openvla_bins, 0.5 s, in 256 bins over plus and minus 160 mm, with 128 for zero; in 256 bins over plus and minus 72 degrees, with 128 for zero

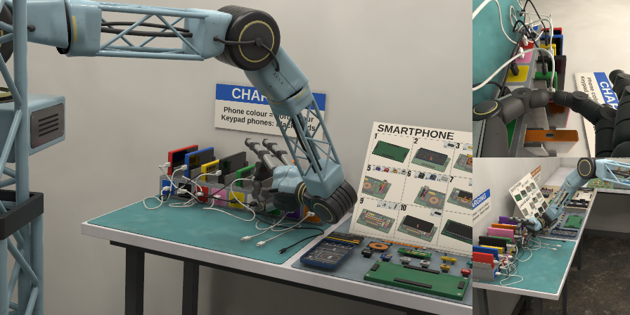R 52 56 1732, -62 -16 76, 10 -99 -12, 4, tips 0 -15 160, 30 94 177, 0 12 161, -30 94 177. Camera 495, 5 -98 -20

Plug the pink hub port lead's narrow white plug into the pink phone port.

128 128 125 128 128 128 24 128 112 134 128 150 114 128 151 139 128 150 114
